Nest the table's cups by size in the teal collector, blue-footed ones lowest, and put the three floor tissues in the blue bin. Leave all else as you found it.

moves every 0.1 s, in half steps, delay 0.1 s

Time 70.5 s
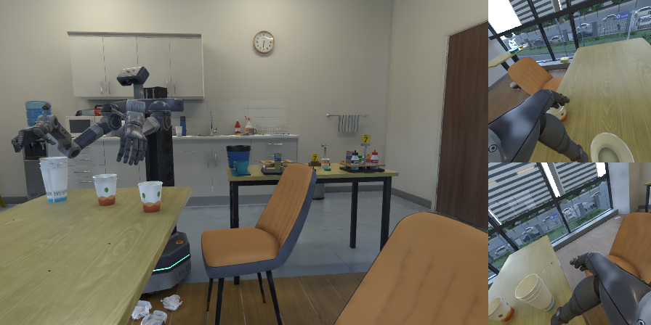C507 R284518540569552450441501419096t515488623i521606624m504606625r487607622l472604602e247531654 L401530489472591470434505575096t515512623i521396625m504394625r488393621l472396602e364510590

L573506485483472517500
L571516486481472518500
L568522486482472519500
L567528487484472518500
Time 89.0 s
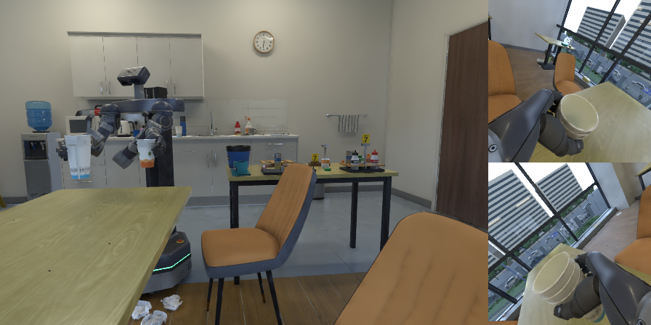C507 R345522519569526432430499429077t515502625i521593626m504593625r487591622l472590609e291528639 L400526547471550418406500534066t515492624i521412625m504411625r488415622l472415609e335544634

B498500517
B499500517
B499500516
B499500514
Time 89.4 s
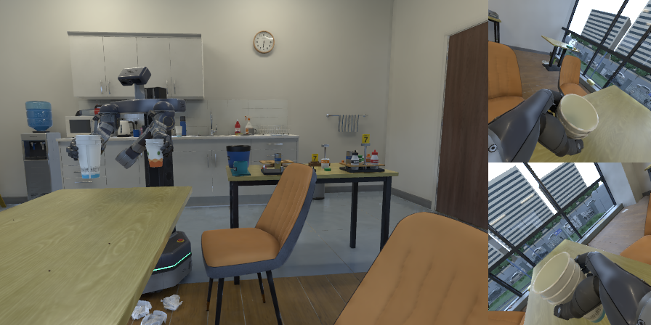C507 R355522520572526436434499425077t515502625i521593626m504593625r487591622l472590609e295528637 L408526551475550417404500529066t515492624i521412625m504411625r488415622l472415609e339544634

B499499512
B499499511
B499500509
B499500507
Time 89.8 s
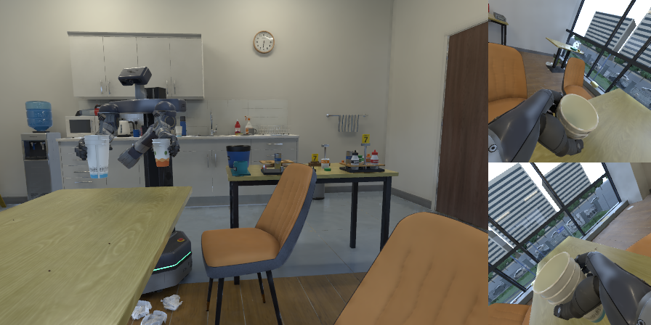C507 R360522521574526438436499423077t515502625i521593626m504593625r487591622l472590609e297528636 L413526554478550416403500526066t515492624i521412625m504411625r488415622l472415609e341544635

B499500504
hold
B500500502
B500500504
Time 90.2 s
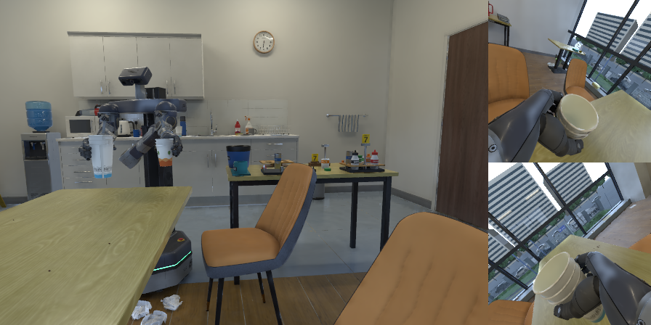C507 R363522521575526439437499422077t515502625i521593626m504593625r487591621l472590609e298528636 L415526555479550416403500525066t515492624i521412625m504411625r488415622l472415609e342544635

B500500507
B499500509
B499500511
B499500513
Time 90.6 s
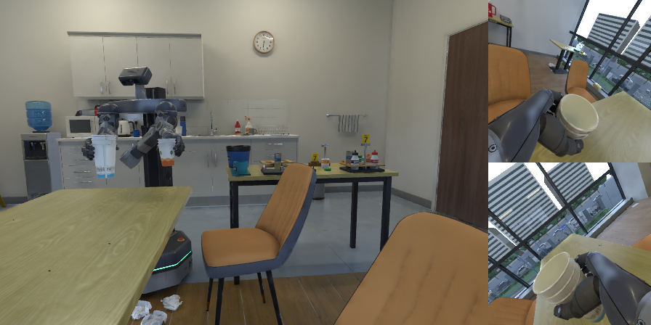C507 R367522522576526441439499421077t515502625i521593626m504593625r487591622l472590609e300528635 L419526557481550416402500522066t515492624i521412625m504411625r488415622l472415609e344544635

B499499515
B498499516
B498500516
B499500516
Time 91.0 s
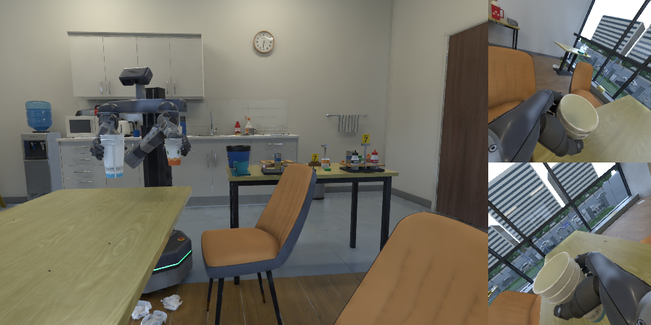C507 R375522524579526444442499418077t515502625i521593626m504593625r487591621l472590609e303528634 L425526561484550415402500518066t515492624i521412625m504411625r488415622l472415609e347544636

B499500516
L498498501 B499500516
B499500515
B499499513
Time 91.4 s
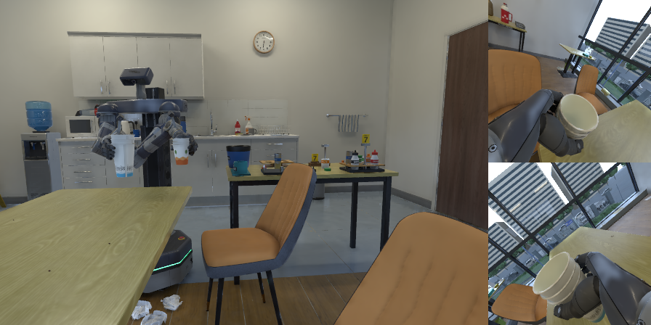C507 R384522526581526448446499416077t515502625i521593626m504593625r487591622l472590609e307528632 L432526566488550414401500513066t515492624i521412625m504411625r488415622l472415609e351544637

B499499511
B499500508
B499500506
B499500504
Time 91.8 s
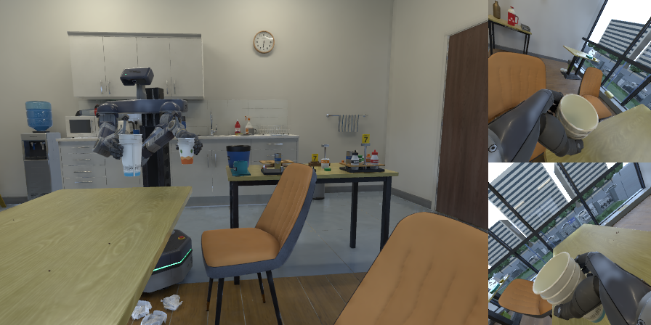C507 R389522528583526451449499414077t515502625i521593626m504593625r487591622l472590609e309528632 L436525569491550414401500510066t515492624i521412625m504411625r488415622l472415609e353544638

hold
B500500502
B500500504
B500500507
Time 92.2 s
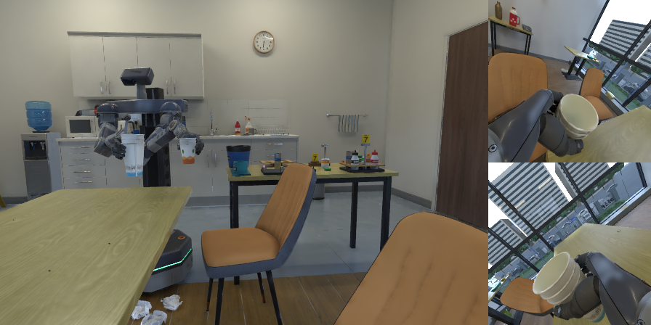C507 R391522529583526451450499414077t515502625i521593626m504593625r487591622l472590609e309528632 L437526570492550414400500509066t515492624i521412625m504411625r488415622l472415609e353544638

B499500509
B499500511
B499500513
B499499515
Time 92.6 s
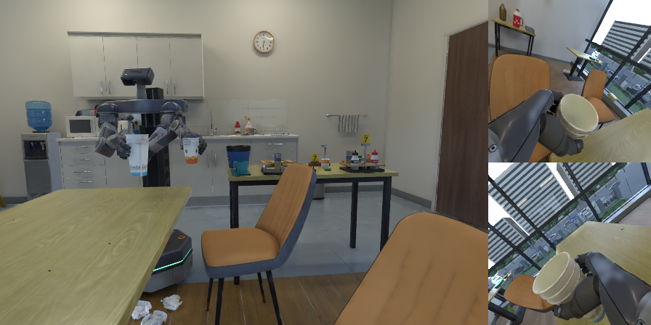C507 R397522531585526454453499412077t515502625i521593626m504593625r487591622l472590609e312528631 L442526574495550413400500506066t515492624i521412625m504411625r488415622l472415609e356544639

B498499516
B498500516
B499500516
B499500516
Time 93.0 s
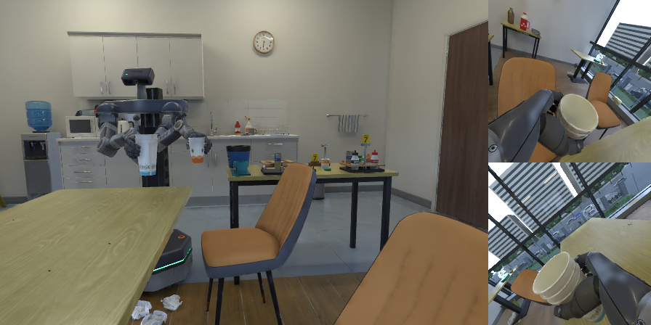C507 R404522534587526458457499410077t515502625i521593626m504593625r487591621l472590609e316528631 L447525579499550413400500501066t515492624i521412625m504411625r488415622l472415609e359544640

B499500516
B499500515
B499499513
B499499511
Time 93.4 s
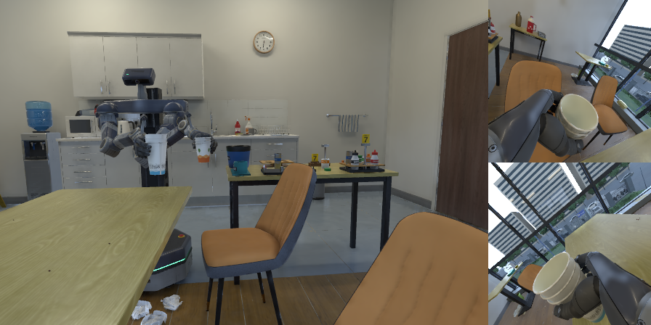C507 R413522538589526463461499408077t515502625i521593626m504593625r487591622l472590609e319528630 L454526586503550413400500496066t515492624i521412625m504411625r488415622l472415609e362544642

B499500508
B499500506
hold
B500500502
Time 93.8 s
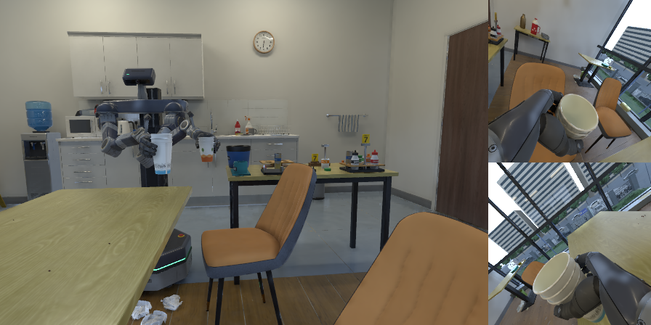C507 R416522540590526464463499407077t515502625i521593626m504593625r487591622l472590609e320528630 L456526588505550413400500494066t515492624i521412625m504411625r488415622l472415609e363544642

B500500502
B500500504
B499500507
B499500510
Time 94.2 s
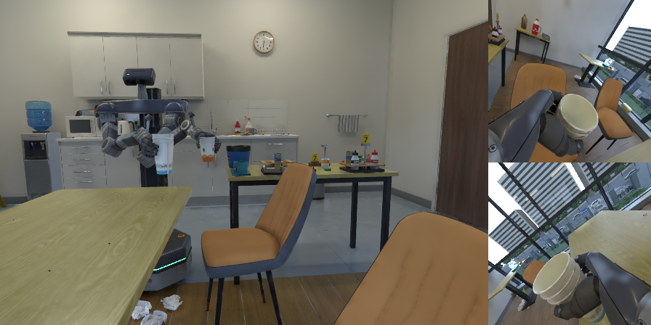C507 R418522541590526465464499407077t515502625i521593626m504593625r487591622l472590609e321528630 L457526589506550414400500493066t515492624i521412625m504411625r488415622l472415609e364544643

B499500512
Lt501496500 B499500513
B499500515
B498499516
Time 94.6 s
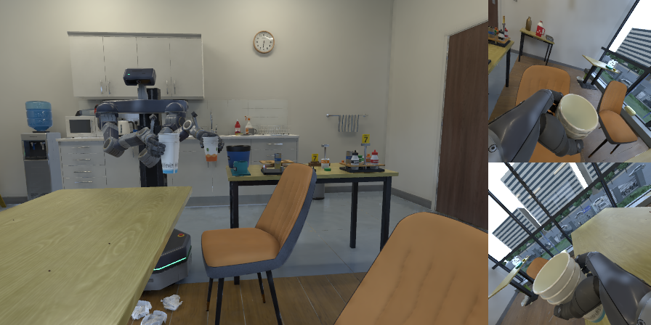C507 R424522544591526469468499405077t515502625i521593626m504593625r487591622l472590609e325528630 L462526594509550414401500490066t515492624i521412625m504411625r488415622l472415609e366544644

B498499516
R497496503 B499500516
B499500516
Li500502500 B499500516
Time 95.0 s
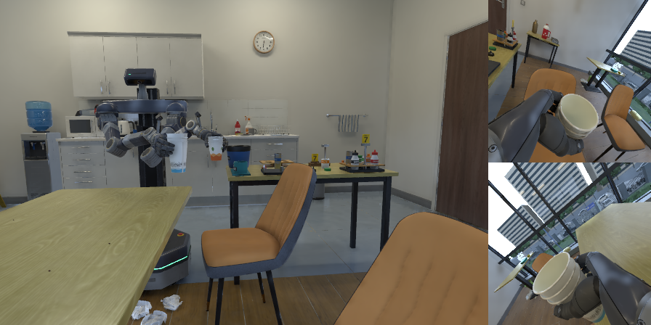C507 R432522550593526473472499404077t515502625i521593626m504593625r487591622l472590609e328528630 L467525601513550414401500485066t515492624i521412625m504411625r488415622l472415609e369544646

B499500514
Lt500497500 B499500512
B499499511
B499499509
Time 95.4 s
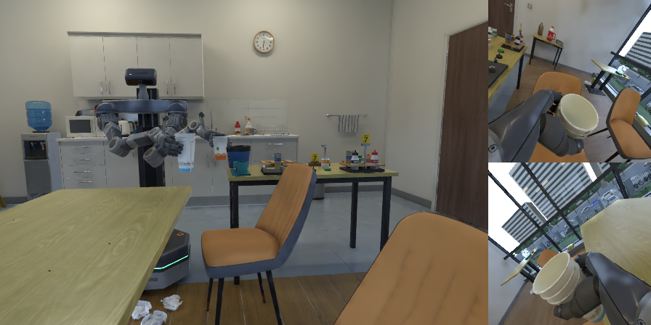C507 R439522554594526477476499403077t515502625i521593626m504593625r487591622l472590609e331528630 L471526607517550415402500481066t515492624i521412625m504411625r488415622l472415609e372544648

B499500506
hold
B500500501
B500500502
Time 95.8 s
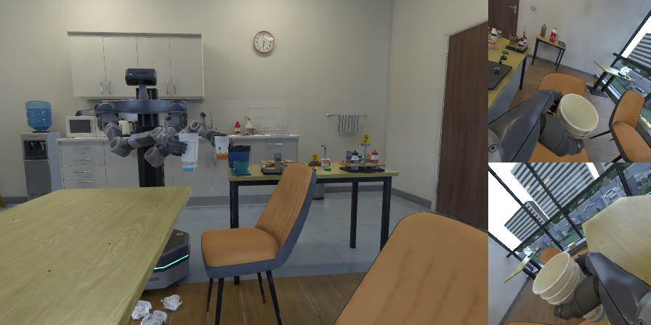C507 R441522556594526478478499402077t515502625i521593626m504593625r487591622l472590609e332528630 L473526609518550415402500479066t515492624i521412625m504411625r488415622l472415609e372544649

B500500505
B499500508
B499500510
B499500512
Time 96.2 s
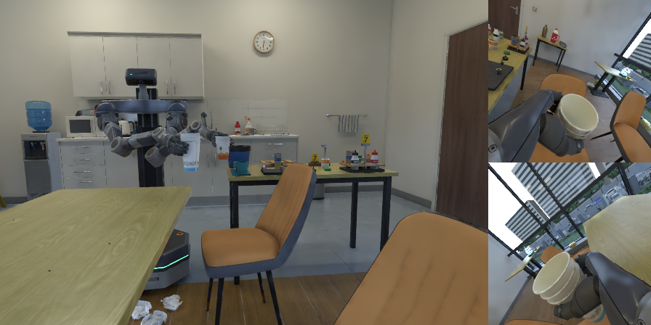C507 R444522558594526480480499402077t515502625i521593626m504593625r487591622l472590609e334528630 L474526612519550416403500477066t515492624i521412625m504411625r488415622l472415609e374544650

B499500514
B499499515
B498499516
B498500516
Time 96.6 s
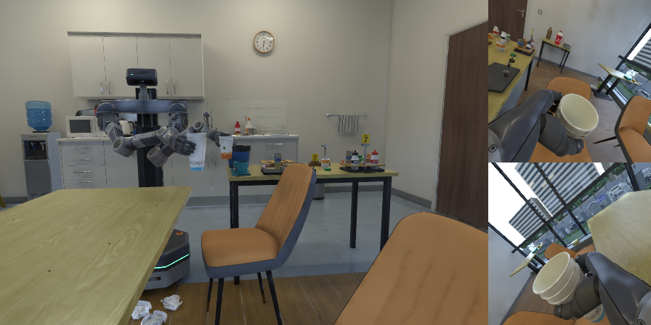C507 R451522564595526485485499401077t515502625i521593626m504593625r487591622l472590609e337528630 L479526619524550417404500473066t515492624i521412625m504411625r488415622l472415609e376544652

B499500516
B499500516
B499500516
B499500514
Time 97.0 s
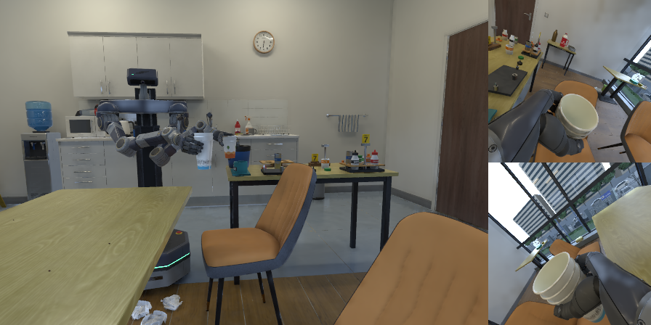C507 R457522569596526489489499401077t515502625i521593626m504593625r487591622l472590609e341528631 L483526626527550418405500468066t515492624i521412625m504411625r488415622l472415609e379544654

Lt499497500 B499499512
B499499510
B499500508
B499500505
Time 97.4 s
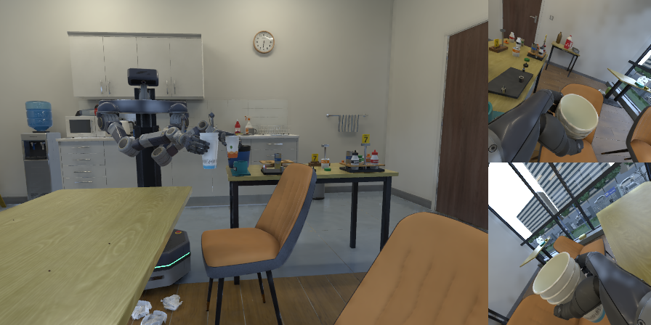C507 R461522574596526492492499400077t515502625i521593626m504593625r487591622l472590609e344528631 L485526631530550419406500465066t515492624i521412625m504411625r488415622l472415609e380544656

B500500503
hold
B500500503
B499500505
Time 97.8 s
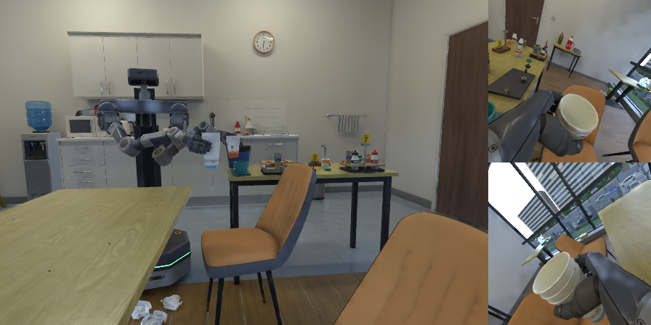C507 R463522575596526493493499400077t515502625i521593626m504593625r487591622l472590609e344528631 L486526633531550419407500464066t515492624i521412625m504411625r488415622l472415609e381544656

B499500508
B499500510
B499500512
B499500514
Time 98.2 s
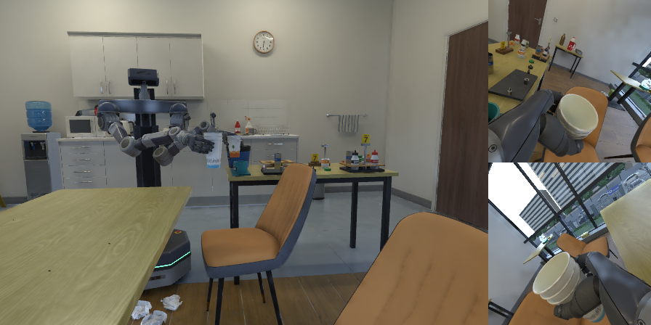C507 R466522579596526496496499400077t515502625i521593626m504593625r487591622l472590609e346528632 L488526637533550420408500462066t515492624i521412625m504411625r488415622l472415609e382544658

B499499516
B498499516
B498500516
B498500516
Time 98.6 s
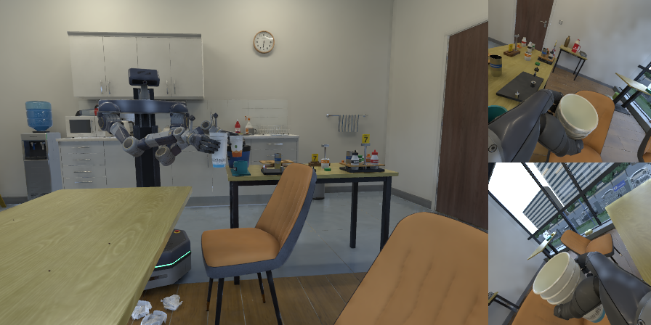C507 R473522586597526501501499400077t515502625i521593626m504593625r487591622l472590609e350528633 L491526646537550422410500457066t515492624i521412625m504411625r488415622l472415609e384544661

B499500516
B499500515
B499500514
B499499512
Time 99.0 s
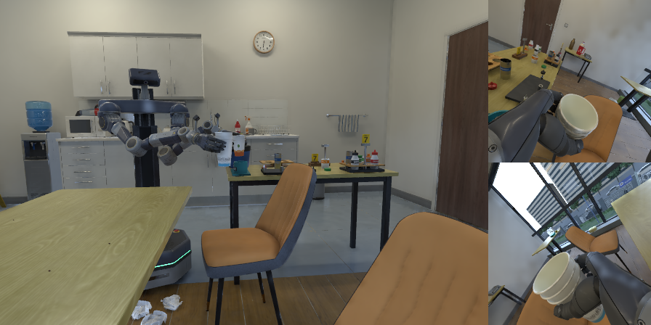C507 R478522592596526505505499400077t515502625i521593626m504593625r487591622l472590609e353528634 L494526653540550423412500453066t515492624i521412625m504411625r488415622l472415609e387544663

B499499510
B499500507
B500500505
hold
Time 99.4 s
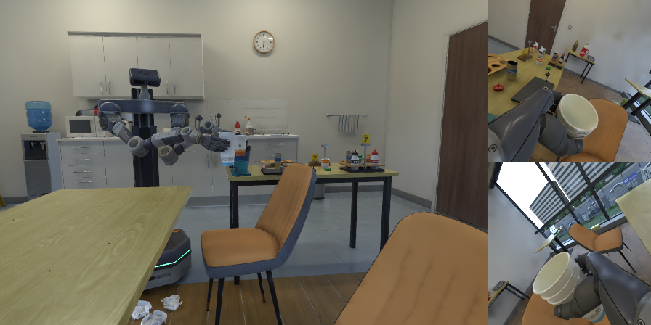C507 R481522597596526508508499400077t515502625i521593626m504593625r487591622l472590609e355528635 L495525657543550424413500451066t515492624i521412625m504411625r488415622l472415609e387544665

B500500501
B499500503
B499500506
B499500509
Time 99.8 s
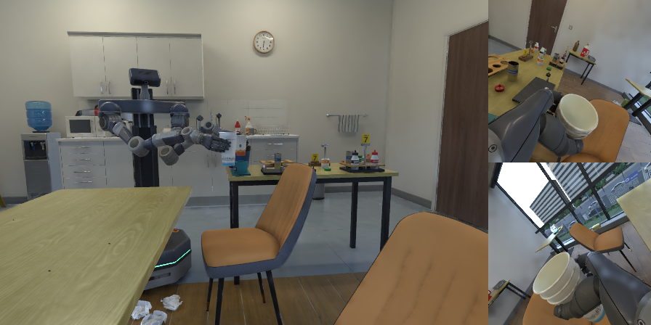C507 R482522598596526509509499400077t515502625i521593626m504593625r487591622l472590609e356528635 L495526658543550425413500450066t515492624i521412625m504411625r488415622l472415609e388544665

B499500511
B499500512
B499500514
B499500515
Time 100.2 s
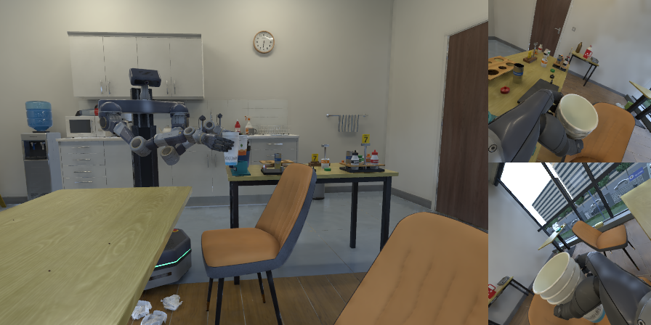C507 R486522604596526512513499401077t515502625i521593626m504593625r487591622l472590609e358528636 L497526665546550427415500447066t515492624i521412625m504411625r488415622l472415609e389544668

Lt501497501m500500501r499500500 B499499516
B498499516
Lt501495500 B498500517
Lt501492500i500504501m500501500r500501500 B499500516
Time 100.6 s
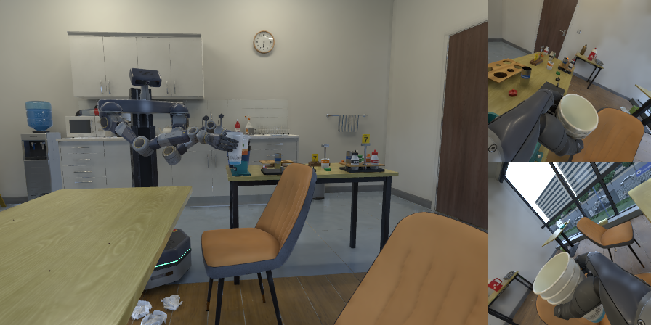C507 R491522612595526517518499402077t515502625i521593626m504593625r487591622l472590609e362528638 L499526674550550429418500442066t515492625i521412625m504411626r487415622l472415609e391544671

Lt501491500i500505501m500502500 B499500515
Lt500491500i500507501 B499500513
Li500507500 B499500511
Lr500502500 B499499509
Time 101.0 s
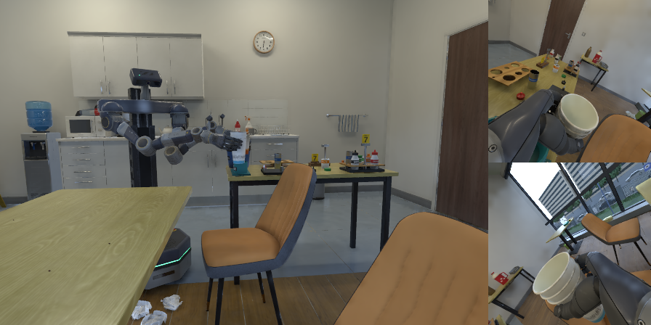C507 R494522618594526521522499402077t515502625i521593626m504593625r487591622l472590609e365528639 L500526680552550431420500439064t515491625i521412626m504412626r487415622l472415609e393544673

B499500507
B500500504
B500500502
B500500502
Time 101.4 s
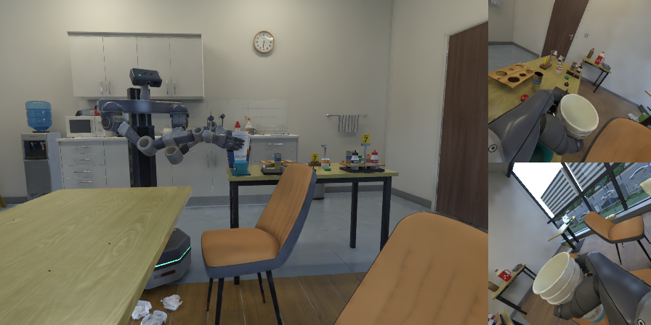C507 R496522621594526522523499403077t515502625i521593626m504593625r487591622l472590609e366528640 L501526684554550432422500438064t515491625i521412625m504412626r487416622l472415609e393544674

B500500504
B499500506
B499500509
B499500511
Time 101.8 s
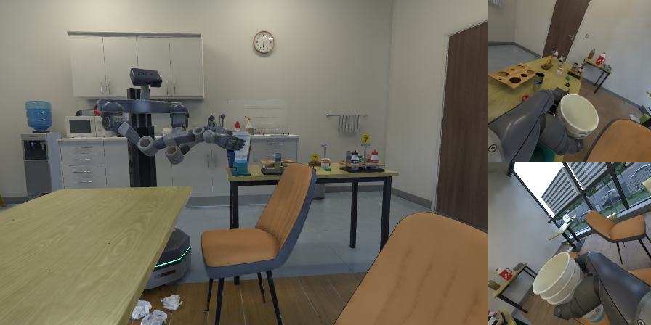C507 R497522625593526524525499403077t515502625i521593626m504593625r487591622l472590609e367528641 L501526687555550433423500437064t515491625i521413625m504412626r487416622l472415609e394544676

B499499513
B499499515
B499500516
B498500516
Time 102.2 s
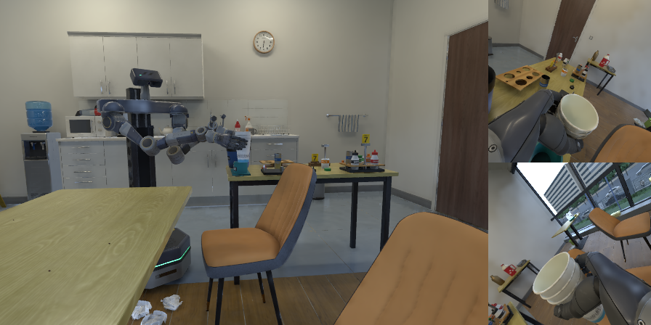C507 R501522632592526528529499404077t515502625i521593626m504593625r487591622l472590609e370528642 L502525694558550435426500433064t515491625i521413625m504412626r487416622l472415609e395544678

B498500516
B499500516
B499500516
B499499515
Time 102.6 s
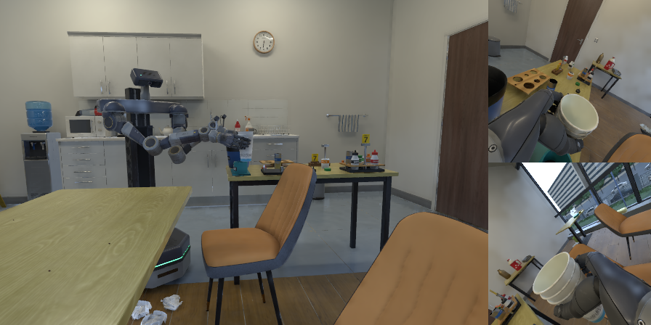C507 R504522640591526532534499406077t515502625i521593626m504593625r487591622l472590609e373528645 L502526702561550438429500430064t515491625i521413625m504412626r487416622l472415609e396544682

B499499513
B499500510
B499500508
B499500506
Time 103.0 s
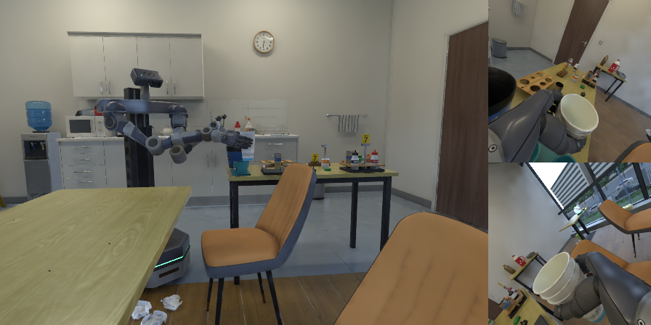C507 R506522647590526536537499407077t515502625i521593626m504593625r487591622l472590609e375528646 L502526709563550440431500427064t515491625i521413625m504412626r487416622l472415609e397544684

hold
B500500503
B500500508
B499500515
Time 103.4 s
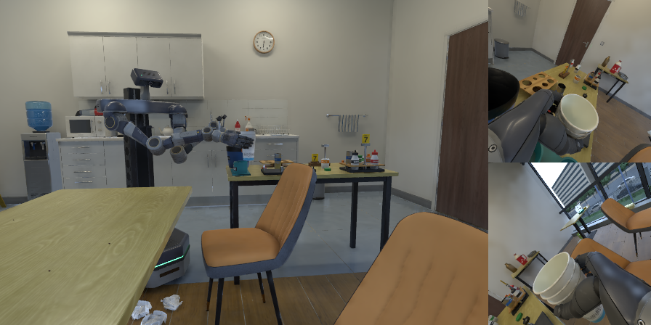C507 R507522649589526537538499408077t515502625i521593626m504593625r487591622l472590609e376528647 L502526711564550441432500426064t515491625i521413625m504412626r487416622l472415609e397544685

B498499519
B498499520
B498500516
B499500508
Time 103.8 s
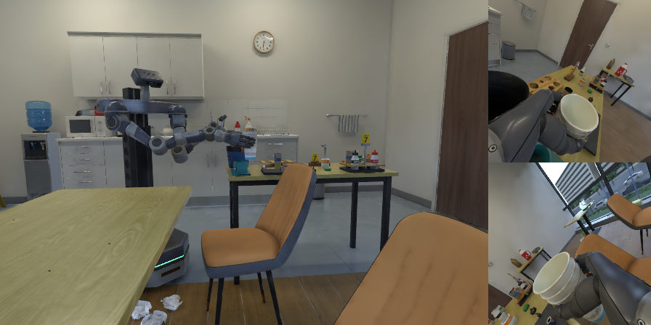C507 R510522660587526542544499410077t515502625i521593626m504593625r487591621l472590609e379528650 L501525721567550445437500423064t515491625i521413625m504412626r487416622l472415609e398544689

hold
hold
hold
hold
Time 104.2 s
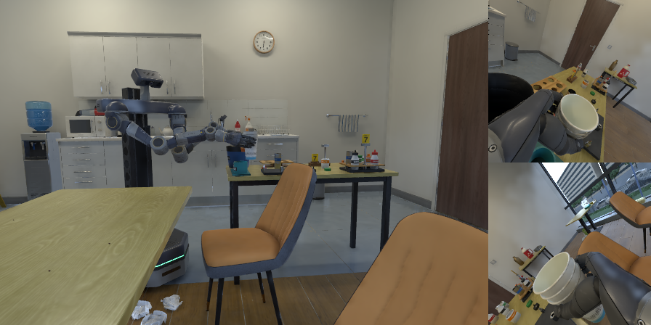C507 R510522660587526542544499410077t515502625i521593626m504593625r487591621l472590609e379528650 L501526722567550445437500422064t515491625i521413625m504412626r487416622l472415609e398544689

hold
L492504499500492500500
L485510497500484500500
L476518496500474500500
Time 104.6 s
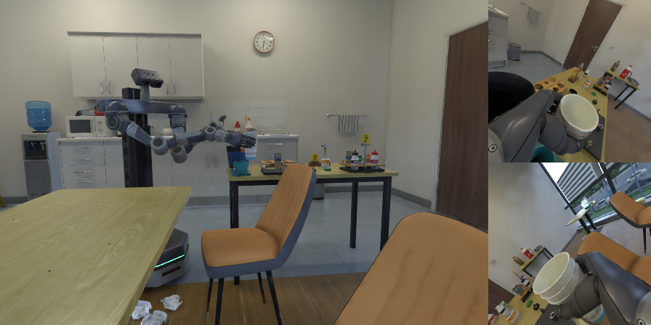C507 R510522660587526542544499410077t515502625i521593626m504593625r487591622l472590609e379528650 L500527721570550449442499419064t515491625i521413625m504412626r487416622l472415609e394544688

L472524497500466500500
L471524495500464500500
L471526495500466500500
L473526496502468499500
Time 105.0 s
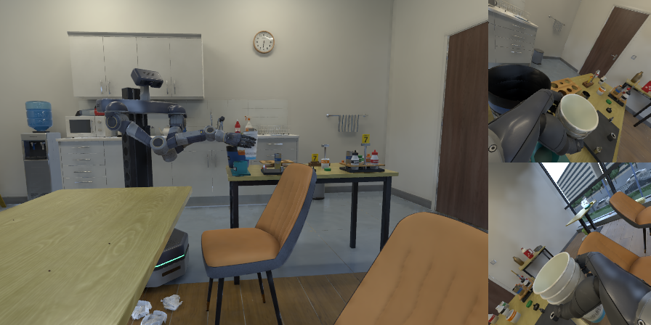C507 R510522660587526542544499410077t515502625i521593626m504593625r487591622l472590609e379528650 L495533722581550469464499407064t515491625i521413625m504412626r487416622l472415609e377540684

L478524495502472499500
L483526495500480500500e471482493
R497498500 L489530499500488500500e481498502
L494532502500494500500e489510509
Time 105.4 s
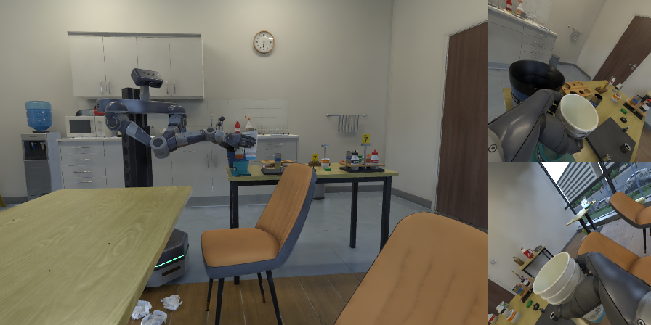C507 R510522660587526542544499410077t515502625i521593626m504593625r487591622l472590609e379528650 L491540721585550482479500402064t515491625i521413625m504412626r487416622l472415609e370536683

L497532503
L497536500
L498540501
L498540501
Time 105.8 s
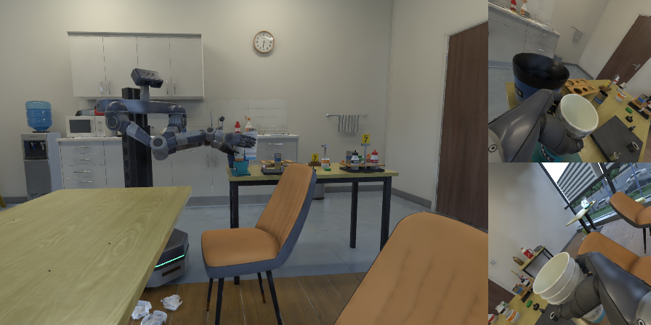C507 R510522660587526542544499410077t515502625i521593626m504593625r487591622l472590609e379528650 L491547721585550483480500402064t515491625i521413625m504412626r487416622l472415609e368540686

L497536500
L496522501
hold
hold
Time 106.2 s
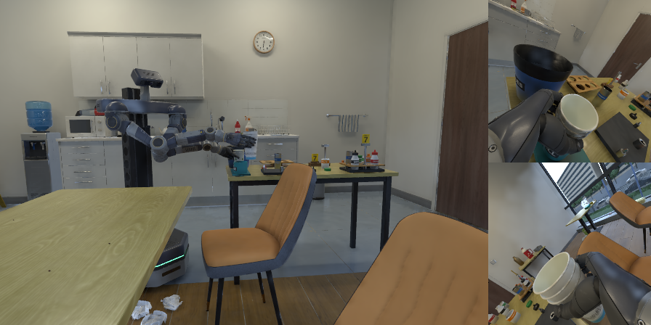C507 R510522660587526542544499410077t515502625i521593626m504593625r487591622l472590609e379528650 L491553721585550483480500402064t515491625i521413625m504412626r487416622l472415609e366542688

hold
R493498516500498500500t499510500i499493500m500498500r501497500 Lt500495500i500503500m500501500r500501500
R488498536500494500500 L498496501t500499500i500501500m500501500r500501500
R484496554500490500500 Lt500502500i500498500m500498500r500498500l500498500
R482492561500486500500t500511500 Lt500503500i500497500m500497500r500497500
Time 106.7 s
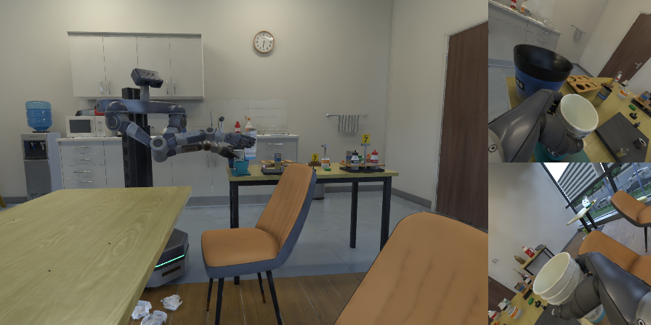C507 R509522665585526545547499412076t514502624i521592625m504593625r488591621l472590609e378530651 L491552721585550483480500402066t515493625i521412625m504412626r487416622l472415609e367542688

R486492553503486500500t501509501i500494501 Lt500504500i500496500m500495500r500495500
R492492538502490499500t501508501i500495501m500499500 L496496501t500508500i500493500m500492500r500489500l500493498
R495494519t501506501i500496501r500498500 L484484503t500513500i500491501m500489500r500485500l500489496
R497498505500498500500t500508500i500495500 L468468505l500489495
